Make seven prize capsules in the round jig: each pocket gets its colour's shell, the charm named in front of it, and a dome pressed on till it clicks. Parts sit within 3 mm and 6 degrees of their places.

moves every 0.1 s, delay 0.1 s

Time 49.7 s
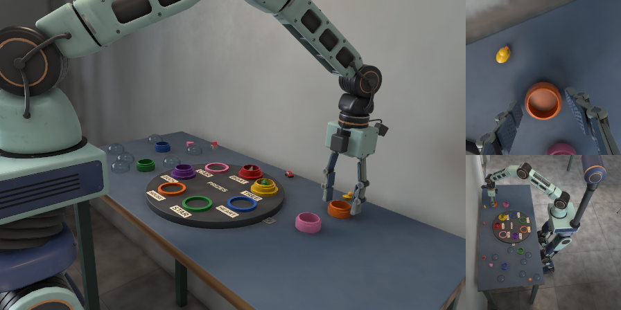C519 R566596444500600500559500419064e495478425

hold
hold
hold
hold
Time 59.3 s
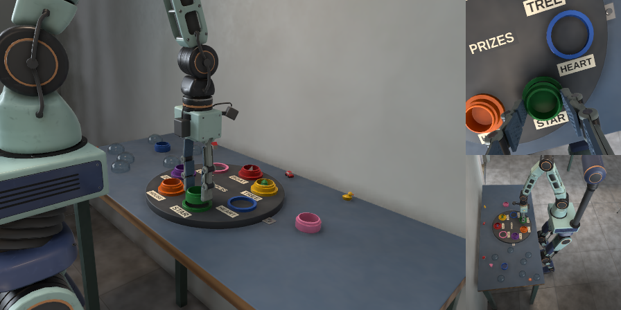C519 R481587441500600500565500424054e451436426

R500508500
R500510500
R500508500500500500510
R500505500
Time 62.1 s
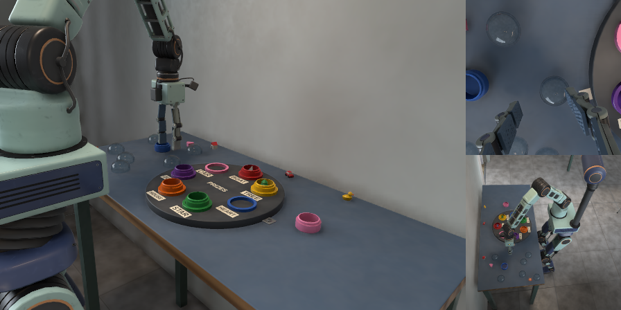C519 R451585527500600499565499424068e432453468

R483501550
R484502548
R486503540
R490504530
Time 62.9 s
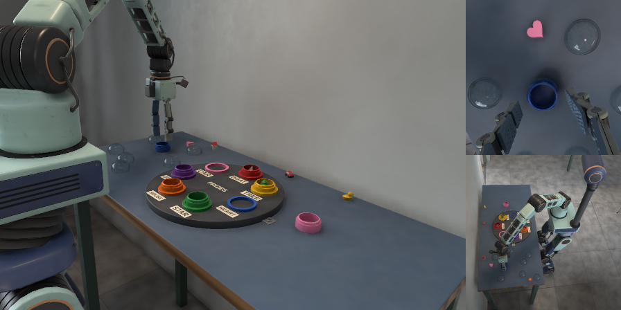C519 R442589553500600500565500424068e428469481

hold
R501509500500499500500
R501517500
R500519500
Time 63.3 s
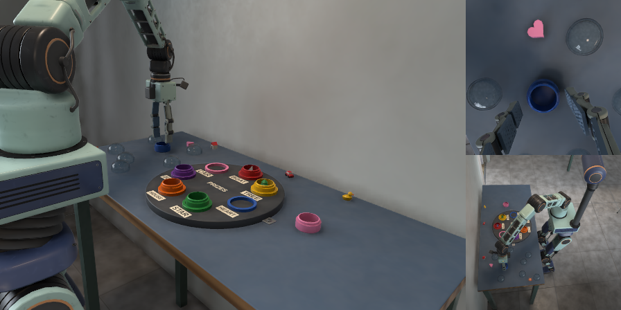C519 R443593552500600500565500424068e429471482

R500513500500500500478
R500508500
hold
hold
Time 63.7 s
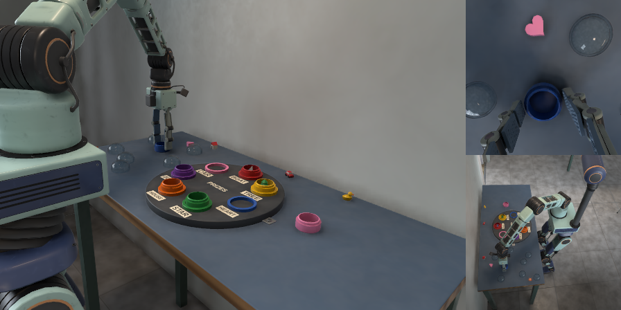C519 R443596553500600500565500424054e429473484

hold
hold
hold
R500493498500500500490
R502485496
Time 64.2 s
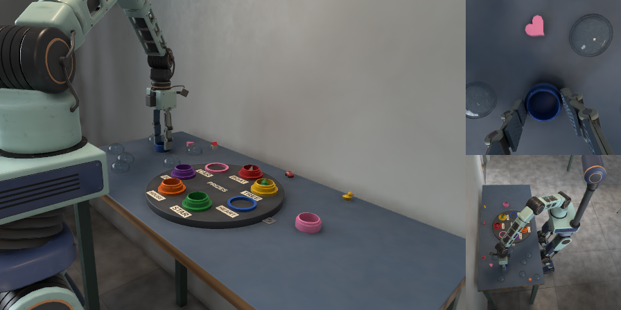C519 R443596553500600500565500424054e429472483

R507477488
R513474478
R519478468
R524483460
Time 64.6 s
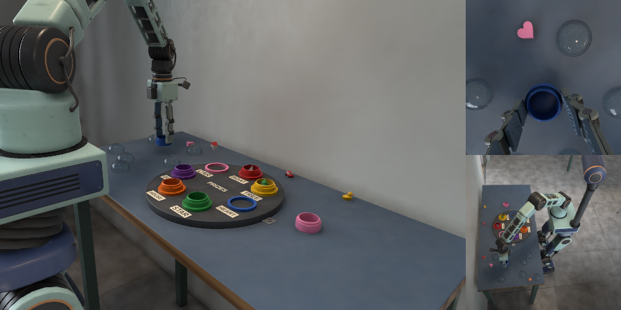C519 R447586546500600500565500424054e431461475

R525490457
R527494455
R527498455
R527499455
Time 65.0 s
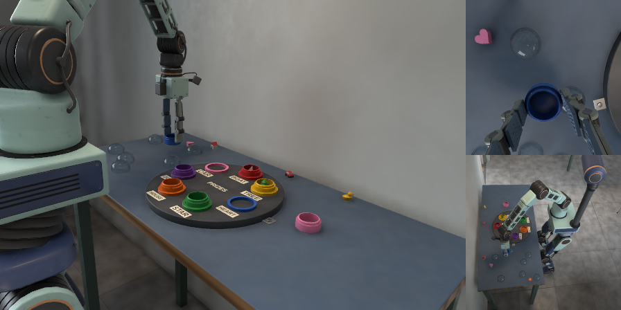C519 R458582527500600500565500424054e436451465

R527500454
R526500455
R526500456
R527500455
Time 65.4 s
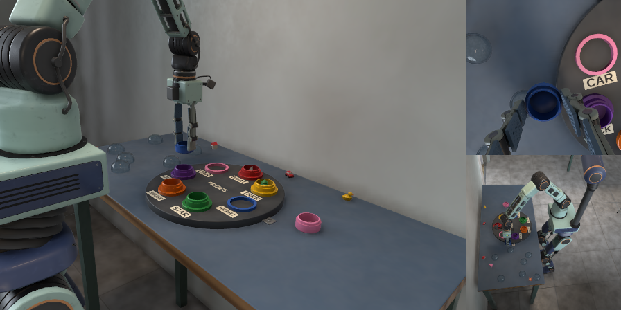C519 R469582507500600500565500424054e442445455

R527500455
R526500456
R526500455
R527500455
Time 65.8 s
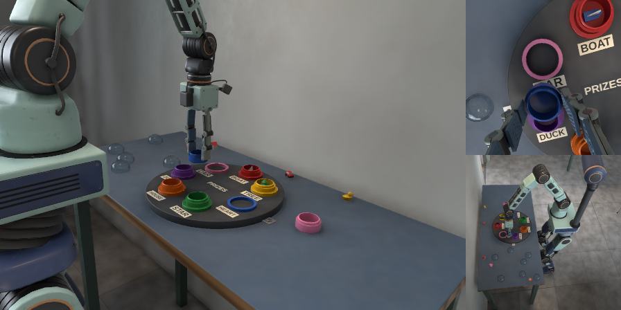C519 R481582488500600500565500424054e448441445

R527500455
R527500455
R527500455
R527501454
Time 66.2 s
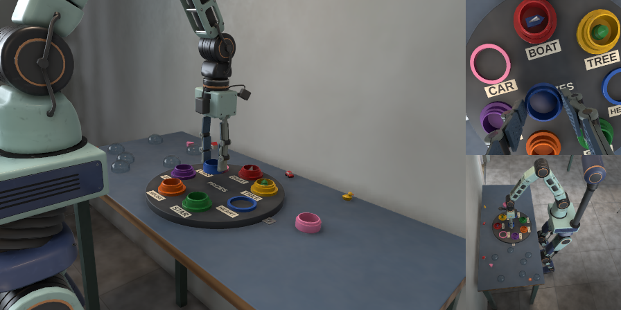C519 R492582468500600500565500424054e453440435

R527503455
R526505457
R521507464
R516509473
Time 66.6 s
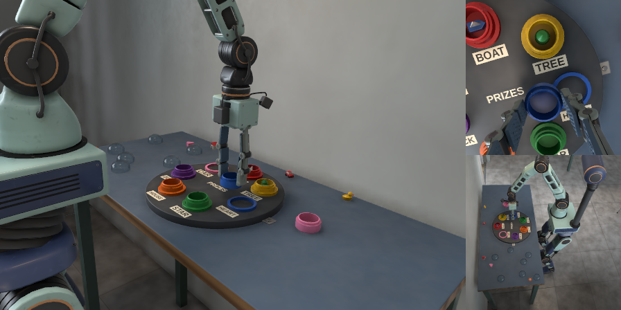C519 R503584449499600500565501424054e460441427

R510509484
R505508493
R501505497
R500502499
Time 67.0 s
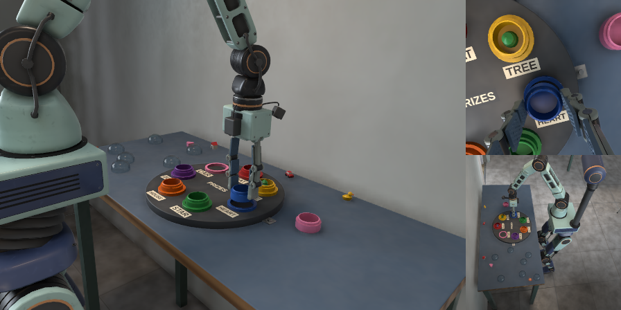C519 R507587443500600500565500424054e464443426

hold
hold
R500504500
R500508500
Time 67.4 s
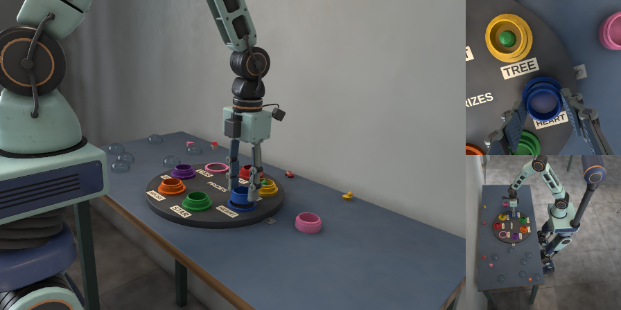C519 R507588442500600500565500424054e464443426

R501510501
R501509501501500500510
R500505500
hold
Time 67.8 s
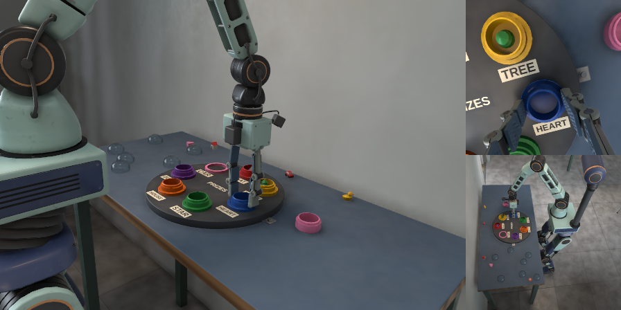C519 R507592443500600500565501424064e467445427

hold
hold
hold
R501493500
R505485498
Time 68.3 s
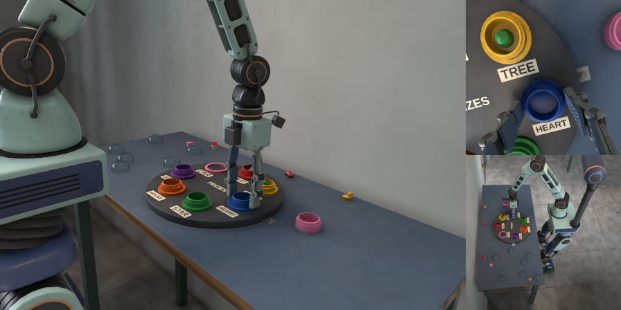C519 R507591443500600501565501424064e466444426

R515480493
R526482488499500500504
R538489485
R545497482500499500500
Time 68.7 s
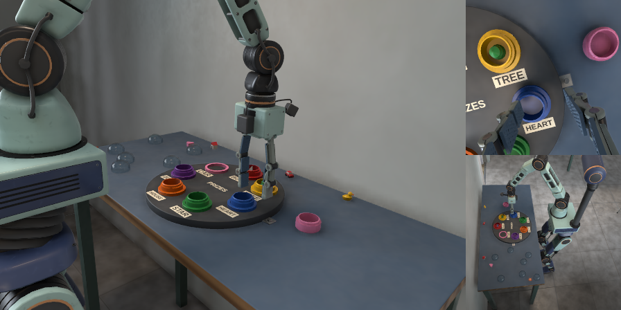C519 R518583438500600500565500424068e466444423

R548504480
R546507480
R537509485
R529509488
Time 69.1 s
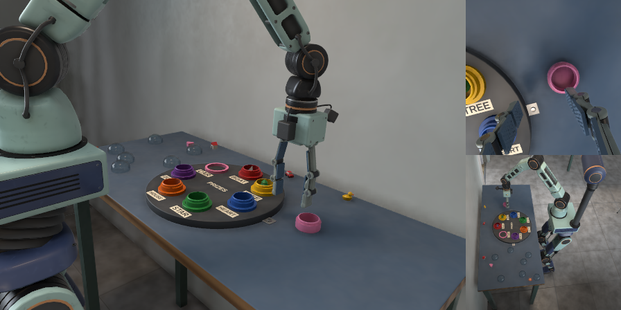C519 R537586430499600500566501425068e478452419

R518508493
R510507496
hold
hold
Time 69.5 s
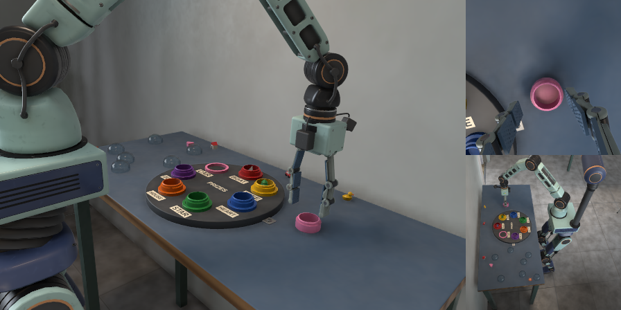C519 R542589428499600500566500425068e482456418

hold
R500500500
hold
R501505499
R502512497
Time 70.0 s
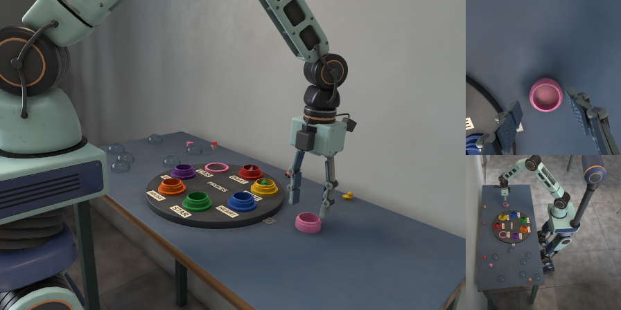C519 R542590428500600500566500425068e482456418

R502517497
R501516499
R500511500500500500478
R500505500
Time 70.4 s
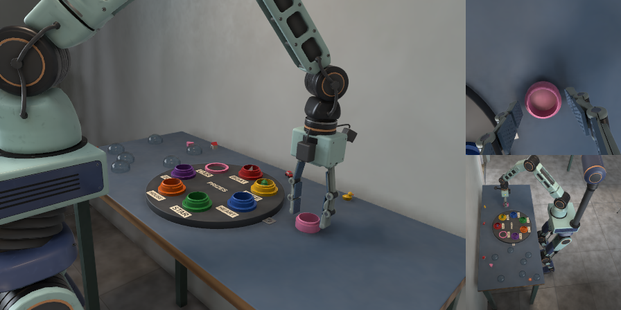C519 R543596427500600500566500425068e485460418

hold
hold
hold
hold
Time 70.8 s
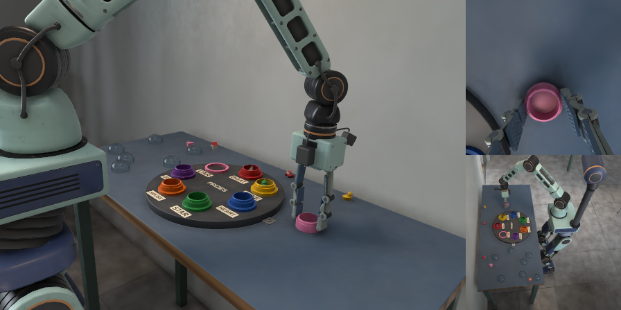C519 R543596427500600500566500425053e485460418

hold
R499493501500500499490
R497484504
R492477511500500500500
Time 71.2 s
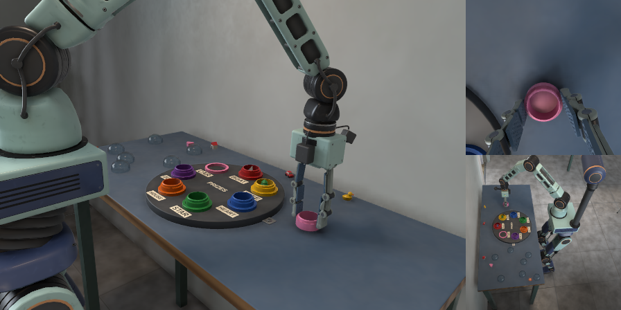C519 R542593428501600500566500425052e483458418

R486474519
R479475529
R473480536
R471487539
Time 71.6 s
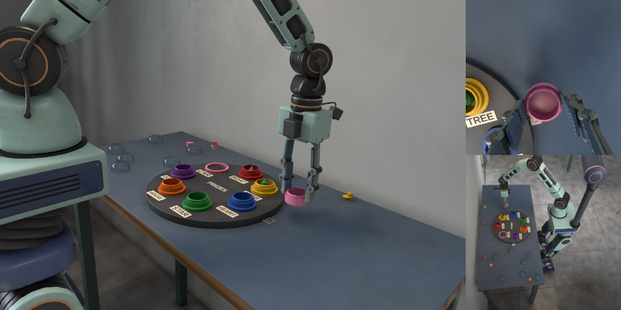C519 R534583439501600500566499425052e474450423

R470490541
R469493542
R470495542
R470496542
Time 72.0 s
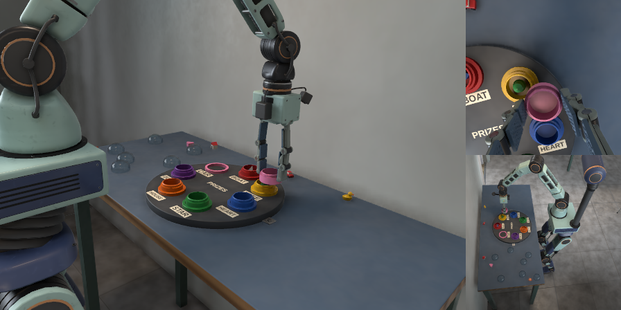C519 R521579457501600500566499425052e465446431

R469497542
R469497541
R470496542
R470498542
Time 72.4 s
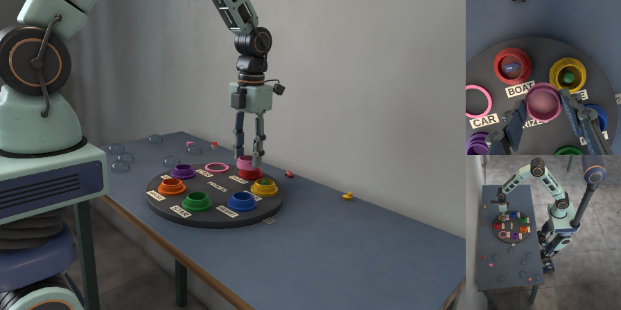C519 R508578476501600500566499425052e458444439

R470501542
R470506542
R472511539
R478517530
